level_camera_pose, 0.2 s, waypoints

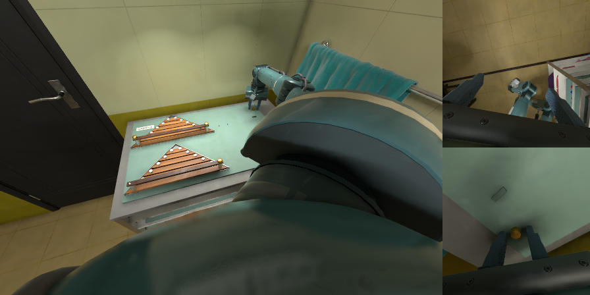R 185 477 733, 3 98 17, -98 0 18, 35. L -486 265 -246, -1 100 0, 13 0 99, 110. Base. Head -51 48. Camera 503, 0 75 67, 100 0 0
R546619433503598517402500518035 L379566189499600500513500599110 B500500500 E500500

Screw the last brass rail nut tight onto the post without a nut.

hold
